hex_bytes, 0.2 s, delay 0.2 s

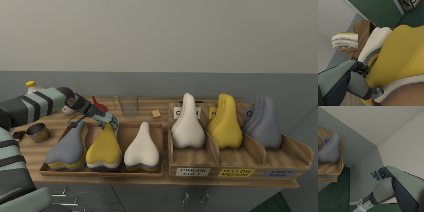R 532 207 117, 1 100 0, 74 -1 67, 81, tips 13 -10 103, 18 89 104, 3 90 105, -11 90 102. L -247 554 465, 2 100 9, -100 1 2, 45, tips 13 -12 104, 18 -70 105, 3 -69 105, -10 -67 102. Base. Head 23 41. Camera 1548, 0 66 75, 100 0 0

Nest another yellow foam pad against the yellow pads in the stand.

8008008008008008000008008008008008008008008008008008008007CB6C960B80278F7FBA9A800800800800800800800800800800800800800800800800800
